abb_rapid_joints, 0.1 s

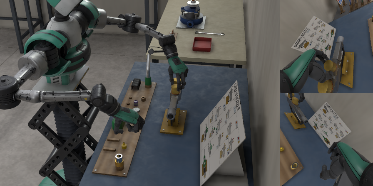R joints 94 101 -93 114 98 -53 -15, 412 -409 1044, 0 -1 -100, 90 43 0, 27, tips 16 17 107, 16 76 107, 6 44 74, -10 40 66, -21 39 60. L joints 66 43 -69 98 71 -56 2, 528 68 985, 2 -4 -100, -66 75 -4, 40, tips 18 -21 124, 24 -78 126, 5 -73 125, -10 -40 58, -22 -41 52. Torso joints 328. Base. Camera 731 -1568 1969, -19 83 -53, 98 21 -3
T_ROB_R: MoveAbsJ [93.9,100.8,-92.9,114.1,98.0,-52.6,-15.5], vmax, fine, tool0;
T_ROB_R: g_MoveTo 27.3;
T_ROB_R: Set_thumb [16.4,17.5,106.8];
T_ROB_R: Set_index [16.2,75.9,107.5];
T_ROB_R: Set_middle [5.9,43.7,74.0];
T_ROB_R: Set_ring [-10.2,40.3,66.2];
T_ROB_R: Set_little [-21.3,38.8,59.9];
T_ROB_L: MoveAbsJ [66.4,42.9,-68.9,97.9,70.6,-55.7,2.3], vmax, fine, tool0;
T_ROB_L: g_MoveTo 40.2;
T_ROB_L: Set_thumb [18.0,-20.7,124.0];
T_ROB_L: Set_index [23.7,-78.3,125.8];
T_ROB_L: Set_middle [5.1,-73.5,125.1];
T_ROB_L: Set_ring [-9.7,-40.5,57.6];
T_ROB_L: Set_little [-22.0,-40.8,52.1];
Set_torso [328.4];
Set_base [0.0,0.0,0.0];

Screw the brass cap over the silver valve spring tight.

T_ROB_R: g_MoveTo 27.4;
T_ROB_R: Set_thumb [15.7,17.7,106.9];
T_ROB_R: Set_index [16.1,75.9,107.4];
T_ROB_R: Set_middle [6.0,43.7,74.1];
T_ROB_R: Set_ring [-10.2,40.5,66.3];
T_ROB_R: Set_little [-21.0,38.7,60.0];
T_ROB_L: MoveAbsJ [66.5,42.8,-68.9,97.9,70.7,-55.7,2.2], vmax, fine, tool0;
T_ROB_L: g_MoveTo 54.5;
T_ROB_L: Set_thumb [16.1,-13.1,123.9];
T_ROB_L: Set_index [23.7,-82.3,125.8];
T_ROB_L: Set_middle [6.0,-82.0,125.0];
T_ROB_L: Set_ring [-9.7,-40.5,62.6];
T_ROB_L: Set_little [-21.0,-39.7,57.1];
Set_base [0.0,-0.1,0.0];
